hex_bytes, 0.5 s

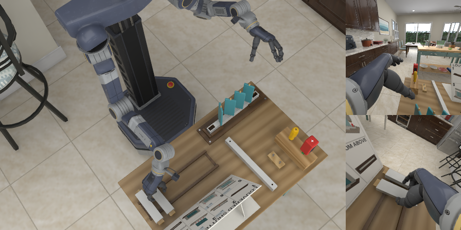R -199 1707 393, 17 96 -21, -77 0 -64, 30, tips 15 16 125, 15 78 125, 6 44 75, -10 40 66, -21 39 60. L 270 1416 886, 3 63 -78, -83 44 33, 96, tips 15 12 123, 21 -106 124, 4 -106 125, -13 -107 122, -28 -104 102. Base. Camera 1779, -7 91 41, 100 8 0

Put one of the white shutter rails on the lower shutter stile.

7A47FA9AB800800800B12800800800800800800800800800800800800800800800800800800800800800000800800800800800800800800800800800800800800800800800800
